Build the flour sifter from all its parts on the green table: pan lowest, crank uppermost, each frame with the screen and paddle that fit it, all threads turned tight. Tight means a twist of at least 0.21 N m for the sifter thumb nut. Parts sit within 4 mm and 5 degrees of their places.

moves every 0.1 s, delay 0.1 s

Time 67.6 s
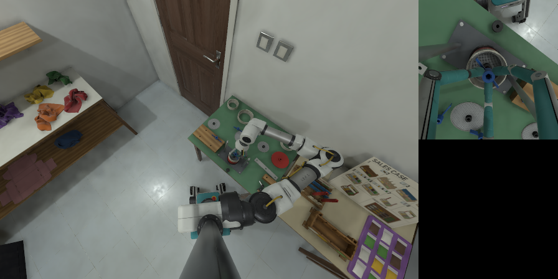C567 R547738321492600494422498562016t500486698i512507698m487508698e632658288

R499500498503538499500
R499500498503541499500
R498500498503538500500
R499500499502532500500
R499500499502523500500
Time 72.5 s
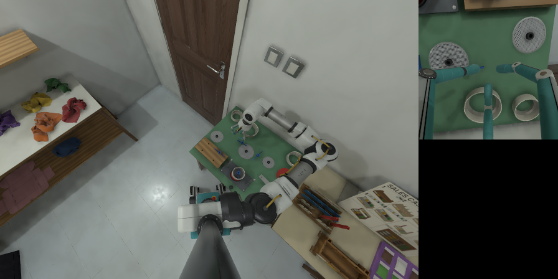C567 R552729354492600504478495597032t500477699i519511699m481511699e627654296

hold
hold
R499499500500502500500t500499500i502501500m499501500
R500501507499511500500t500493500i506504500m494504500
R501504515498523500500t500488500i511506500m489506500
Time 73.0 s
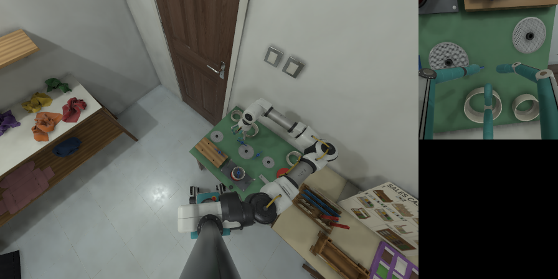C567 R552729355492600504478495597033t500477699i520511699m480511699e627654296

R502506522497534501500t500485500i514508500m486508500
R503507525497542501500t500484500i515508500m485508500
R503506525497545501500t500484500i515509500m485508500
R503506524497547500500t500484500i514509500m485508500
R502506522497547500500t500484500i514509500m485509500e491501511
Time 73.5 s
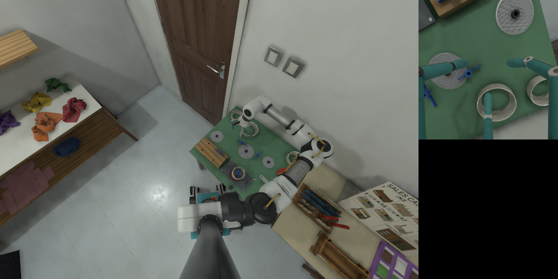C567 R553731363493600503522499598081t500453699i540523700m460523699e624656300

R502506521497548500500t500488500i511506500e491500510
R502505520498548500500i506503500
R502505520498548500500m498501500
R501506519498547501500
R501505519498547501500
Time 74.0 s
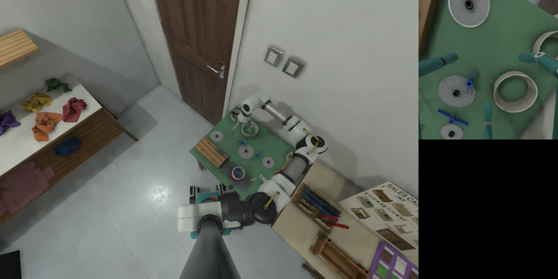C567 R555735372495600503578503563115t500436699i555532700m445532699e620656305

R502504519498547501500
R502504519498547500500
R502504518498548500500
R501505518498548500500e489501511
R501504517498548500500e489500511
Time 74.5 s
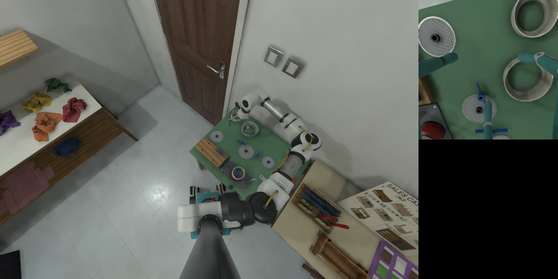C567 R556737380495600502600505502115t500436699i555532700m445532700e615658309

R502504518498547500500
R502504518498547500500
R502504518498547500500
R502505517498548500500
R501504517499548499500
